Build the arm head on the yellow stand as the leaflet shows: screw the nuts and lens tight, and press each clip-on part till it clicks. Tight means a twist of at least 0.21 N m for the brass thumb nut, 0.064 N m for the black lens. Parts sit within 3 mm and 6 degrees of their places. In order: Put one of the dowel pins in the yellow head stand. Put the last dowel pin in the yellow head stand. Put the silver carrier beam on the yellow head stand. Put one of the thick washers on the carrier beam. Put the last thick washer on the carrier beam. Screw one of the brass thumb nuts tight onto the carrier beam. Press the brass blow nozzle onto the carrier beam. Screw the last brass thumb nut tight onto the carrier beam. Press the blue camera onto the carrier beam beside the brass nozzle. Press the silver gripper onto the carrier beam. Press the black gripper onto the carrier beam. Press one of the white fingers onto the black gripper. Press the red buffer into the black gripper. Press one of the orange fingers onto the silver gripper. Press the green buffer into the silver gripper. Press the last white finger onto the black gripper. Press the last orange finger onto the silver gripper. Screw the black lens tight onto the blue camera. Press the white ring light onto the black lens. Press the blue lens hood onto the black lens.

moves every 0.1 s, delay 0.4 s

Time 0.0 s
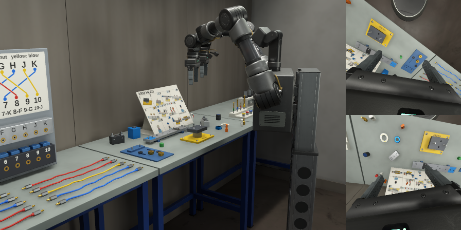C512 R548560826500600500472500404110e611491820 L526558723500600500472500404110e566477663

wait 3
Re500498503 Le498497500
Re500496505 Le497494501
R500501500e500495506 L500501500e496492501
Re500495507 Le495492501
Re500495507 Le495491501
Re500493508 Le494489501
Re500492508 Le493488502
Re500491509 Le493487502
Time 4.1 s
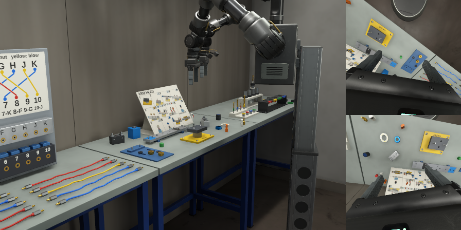C512 R548561826500600500472500404110e602464839 L526558723500600500472500404110e543443678

B506500477
R501500501 L500500502 B510500461
R501501503 B513499448
B516499438
B518499433
R501499501 B518499429
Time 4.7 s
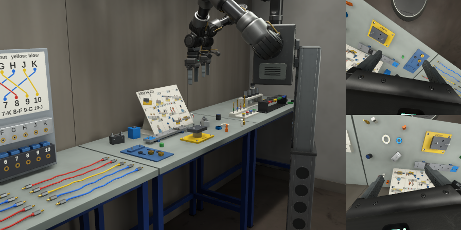C512 R554560831500600500466500406110e609464841 L526558730500600500466500406110e540443685

B518499430
L501499499 B517499435
B515499442
R500500499 B512499455
B509500467
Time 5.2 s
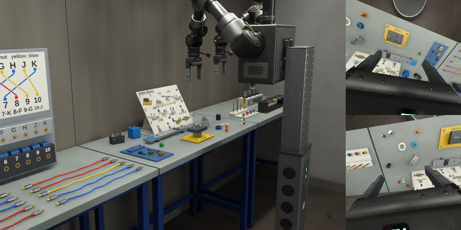C512 R587561854500600500441500419110e639464847 L531558765500600500441500419110e532443713

R498499498 L499499497 B504500482
B505500496
L498499496 B514500506
B528500512
R495502503 B542500517
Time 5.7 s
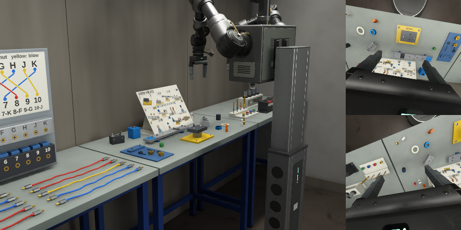C512 R603561861500600500431500428110e658464847 L536558780500600500431500428110e531443731

B550501521
R493504506 B553501522
B552501520
B545501517
B534500514
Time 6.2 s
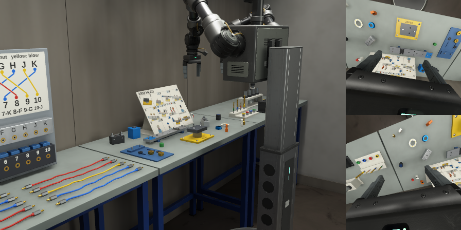C512 R583560870500600500435500424110e638464860 L520557786500600500435500424110e517443738

B519500507
hold
hold
hold
hold
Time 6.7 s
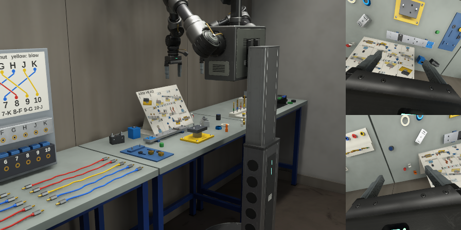C512 R556561883501600500439500421110e613464875 L498558795501600500439500421110e499443746

hold
hold
hold
hold
hold
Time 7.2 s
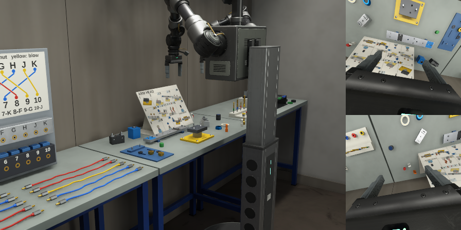C512 R557560882500600500439500421110e613464875 L499558794500600500439500421110e499443746

L498505494500496500500e489504497
L492512487500490500500e476510493
L485522477500482500500e460520488
L479530468500475500500e448530482
L477536462500471500500e441539477
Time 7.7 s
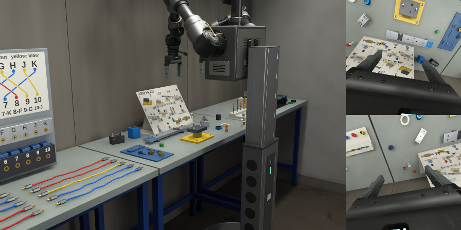C512 R558560882500600500439500421110e613464875 L499558794500600500441500419110e497444746

L477537460500470500460e442545473
L478537460500470500460e445550469
L478537460500469500460e450553464
L478536461500470500460e458554462
L477537461500470501460e464554459
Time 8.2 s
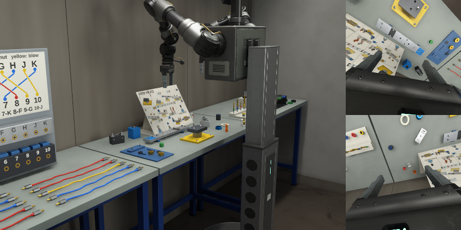C512 R557560882500600500439500421110e613464875 L488576776500600500487500401102e471460736

L477537461500469501460e472549459
L477537460500469500474e480541459
L478536461500470500500e483542454
L477536461500470500500e487539453
L477536461500470500500e492533457
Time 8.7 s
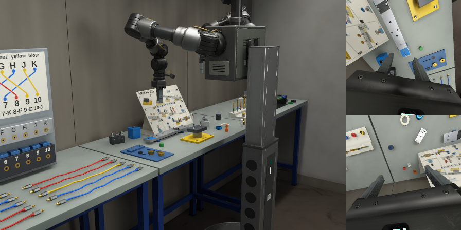C512 R557560882500600500439500421110e613464875 L477593757500600500537500407037e450488715

L477537461500470501500e496534455
L478537461500469501500e499535453
L478536462500470500500e503532457
L479537463500472500500e505527462
L481535468500475500500e506523470
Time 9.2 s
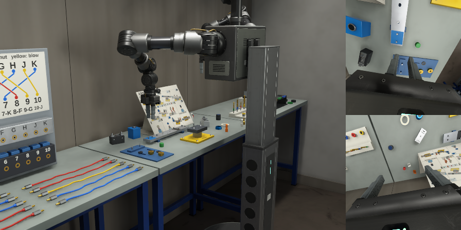C512 R557561882500600500439500421110e613464875 L463615735500600500584500445025e444508691

L487529478500483501500e504515483
L493521489500491501500e503512492
L498511497500496501500e501506498
L500503500500499500500
hold
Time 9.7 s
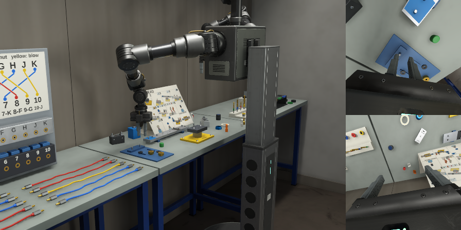C512 R557560882500600500439500421110e613464875 L454633719500600500599500485025e446521674

L500499500
L500500499
L499504500
L499508500
L499512501
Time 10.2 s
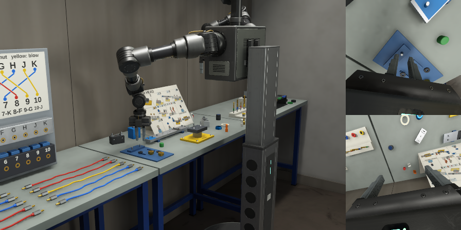C512 R557560882500600500439500421110e613464875 L453634719500600500599500487025e446523674

L499515500
L499513500
L499508500
L500504500
hold
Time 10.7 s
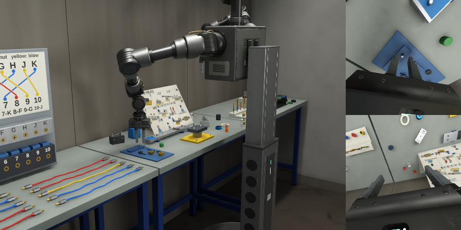C512 R557560882500600500439500421110e613464875 L453639719500600500599500487025e446526675

hold
L500500500500500500475
hold
hold
hold
hold
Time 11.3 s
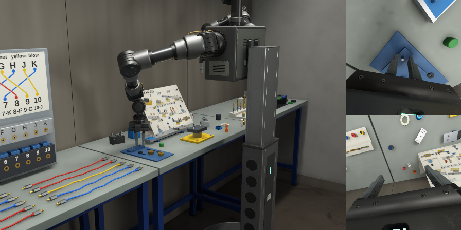C512 R557560882500600500439500421110e613464875 L453641719500600500599500487025e447528676

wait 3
L501495500
L501489500
L504477502
L510468505
L521465514
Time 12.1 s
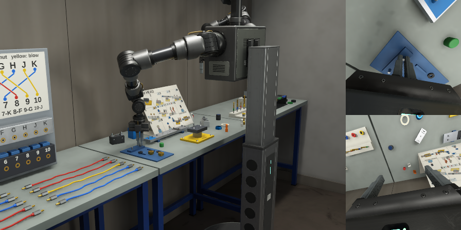C512 R557560882500600500439500421110e613464875 L452641719500600500599500487007e447527676

L532469522
L539475528e495489533
L543481530
L545486531
L546490531
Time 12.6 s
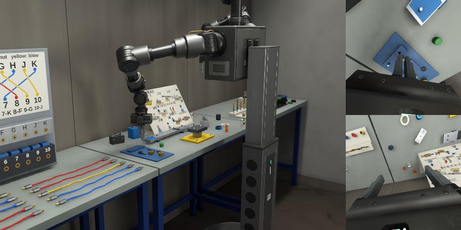C512 R557560882500600500439500421110e613464875 L461626724500600500599500487007e445520677

L546492530
L547493530
L547494531e517503563
L546494532e521501563
L546494532e527503561
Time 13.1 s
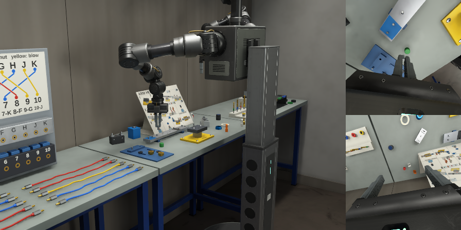C512 R557561882500600500439500421110e613464875 L482619738500600500599500487007e446520703

L546495531e530503557
L547497531e535502556
L546500530e539496555
L542508528e539500547
L536516524e535511534
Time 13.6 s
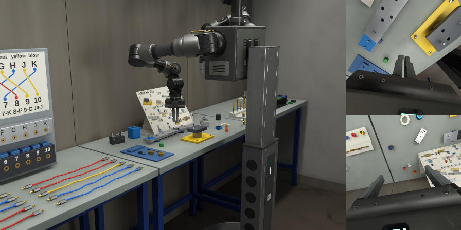C512 R557561882500600500439500421110e613464875 L509616756500600500599500487007e458521735

L523518515
L509517506501500500500
L501510500
hold
hold
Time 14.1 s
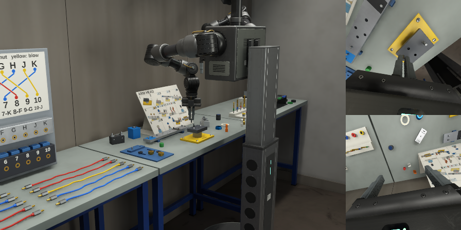C512 R557560882500600500439500421110e613464875 L528620769500600499599500487007e476525756

hold
L500504501
L500507501500501500500
L499507500
L499504499
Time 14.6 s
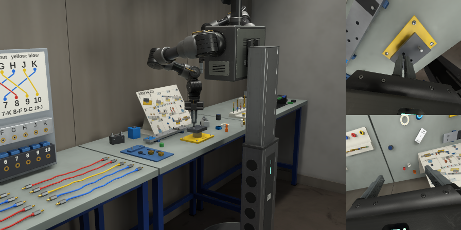C512 R557560882500600500439500421110e613464875 L529624769500600500599500487007e477527756

L500503499
L501503500
L500503500
hold
hold
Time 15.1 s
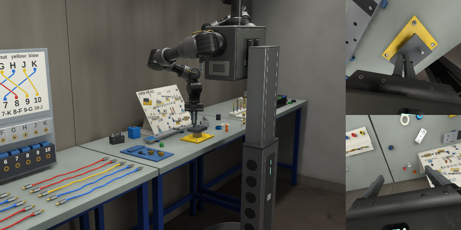C512 R557560882500600500439500421110e613464875 L529626770500600500599500486007e477529755

hold
L500503500
L500506500
L500506500
L500503500500500500513
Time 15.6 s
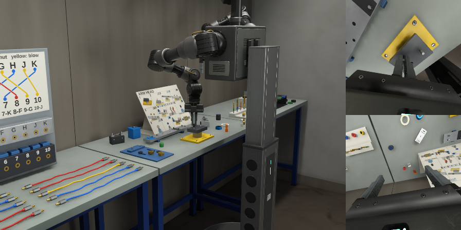C512 R557560882500600500439500421110e613464875 L529627770500600500599500486007e477530755

hold
hold
hold
L500499500
L500493500
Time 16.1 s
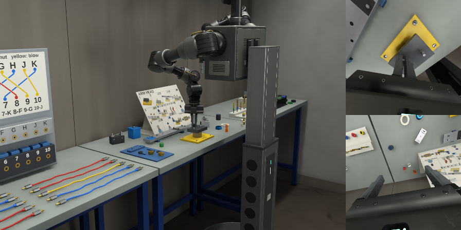C512 R557560882500600500439500421110e613464875 L529629770500600500599500486007e477531755

L499485499
L493476494500499500500
L485471488
L472476479500498500500
L462485472500497500500
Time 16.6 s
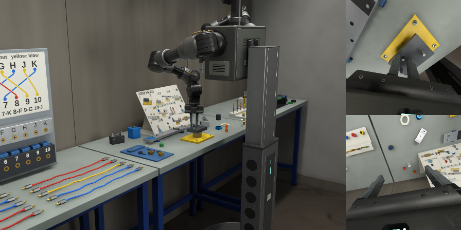C512 R557560882500600500439500421110e613464875 L529627770500600500599500486020e477529755

L457495468500497500500
L457500467500497500505e465491453
L457504467499497500500
L458507469499497500500
L458509468500497500500
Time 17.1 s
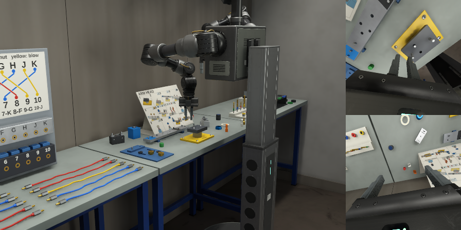C512 R557561882500600500439500421110e613464875 L516616761500600501599500489020e462520742

L458509468500497500500
L456509467500497500500
L456510467500497500500
L457510468500497500500
L458509469500497500500e498504442
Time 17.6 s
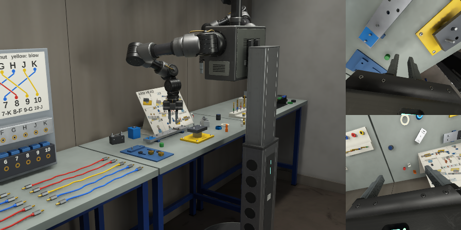C512 R557561882500600500439500421110e613464875 L494619744500600500600500495025e448519712

L458509468500497500500
L458510467500497500500
L457510468500497501500
L458510469500497501500
L460511471500497500500
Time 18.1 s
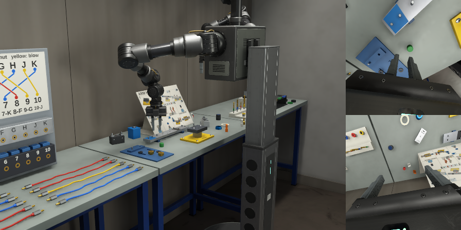C512 R557560882500600500439500421110e613464875 L471624727500600500600500500025e445520681

L465512474500497500500
L476514482
L487513491
L495508497
Le499498502
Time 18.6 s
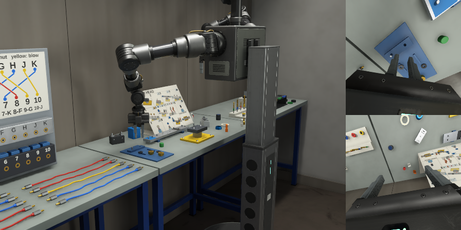C512 R557560882500600500439500421110e613464875 L448630711500600500600500506025e447520664

hold
hold
L500504500
L499508500
L499513500
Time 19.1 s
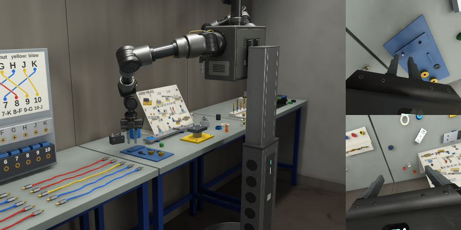C512 R557560882500600500439500421110e613464875 L443635707500600500600500507025e447521664

L499515500
L500513501
L501508500
L500503500
L500501500
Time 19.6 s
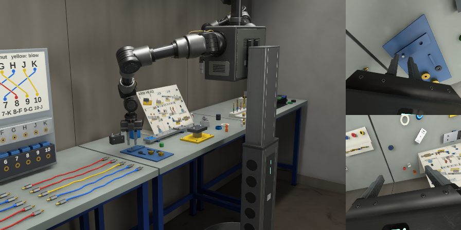C512 R557560882500600500439500421110e613464875 L443639707500600500600500507025e448524666

hold
L500500500501500500475
L500500500
hold
Le501503499
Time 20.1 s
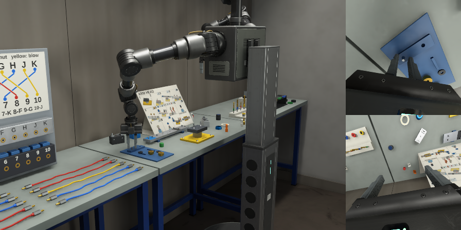C512 R557560882500600500439500421110e613464875 L443642707500600500600500507025e448526667

hold
hold
hold
hold
L500495500
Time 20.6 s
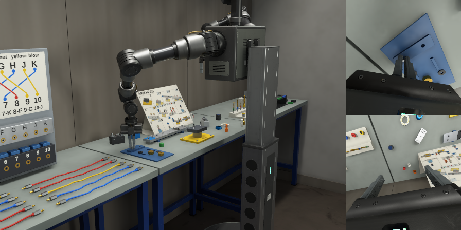C512 R557560882500600500439500421110e613464875 L443642707500600500600500507006e448526666

L501489500
L504479502
L509472506499501500500
L521469514499503500500
L534471520499505500500
L541476525500506500500
L543481528500506500500
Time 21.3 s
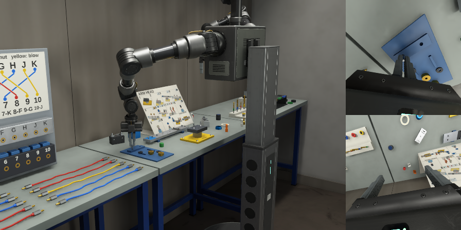C512 R557560882500600500439500421110e613464875 L444636708500600501600500507006e448522663

L545485529500506499500
L545487529500507499500e495500544
L544488528500507500500e496499549
L545488528500507500500e500500556
L546489528499507499500
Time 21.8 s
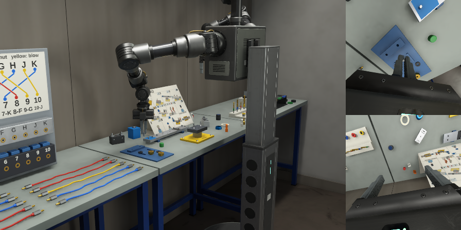C512 R557560882500600500439500421110e613464875 L463623719499600500600501497006e445519674

L546489528499506499500
L545489528500506500500
L545489529500507500500
L546490529500507500500e524498569
L546492529500506500500e530496568
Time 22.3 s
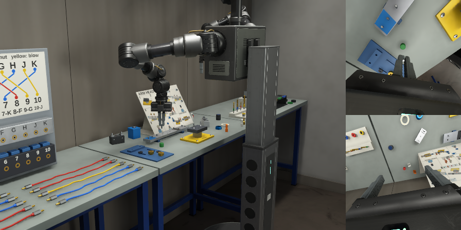C512 R557560882500600500439500421110e613463875 L487616734500600500599500485006e446519703

L546494529500507500500e536488568
L546497529500507499500e540491560
L546503528500507500500e542501553
L544509527500506500500e541511543
L537520523500505500500e536521531
